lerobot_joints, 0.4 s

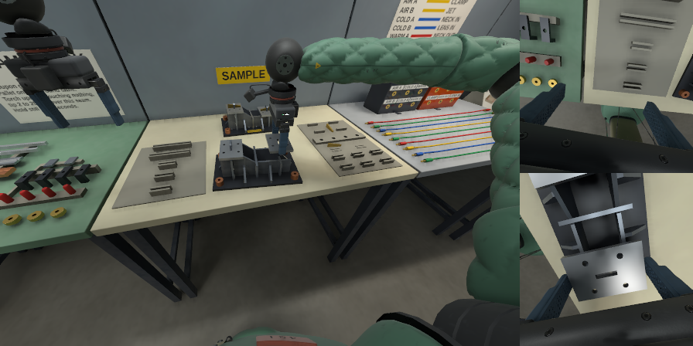R joints 111 48 -97 125 -73 90 -11, 596 -142 105, 0 -1 -100, 100 -4 0, 100. L joints 143 62 -121 124 -62 92 53, 572 312 213, 0 0 -100, -4 -100 0, 110. Torso joints 477. Camera 143 -12 389, 73 -12 -67, -16 -99 0
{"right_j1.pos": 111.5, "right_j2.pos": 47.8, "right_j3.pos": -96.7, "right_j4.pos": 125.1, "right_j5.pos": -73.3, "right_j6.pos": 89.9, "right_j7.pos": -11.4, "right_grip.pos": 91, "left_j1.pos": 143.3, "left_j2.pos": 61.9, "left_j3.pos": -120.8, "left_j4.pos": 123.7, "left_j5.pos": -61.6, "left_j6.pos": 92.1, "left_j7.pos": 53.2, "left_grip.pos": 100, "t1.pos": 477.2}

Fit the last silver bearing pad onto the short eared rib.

{"right_j1.pos": 111.2, "right_j2.pos": 47.9, "right_j3.pos": -96.7, "right_j4.pos": 125.3, "right_j5.pos": -73.6, "right_j6.pos": 89.7, "right_j7.pos": -11.3, "right_grip.pos": 82, "left_j1.pos": 143.3, "left_j2.pos": 61.9, "left_j3.pos": -120.8, "left_j4.pos": 123.7, "left_j5.pos": -61.6, "left_j6.pos": 92.1, "left_j7.pos": 53.2, "left_grip.pos": 100, "t1.pos": 477.3}
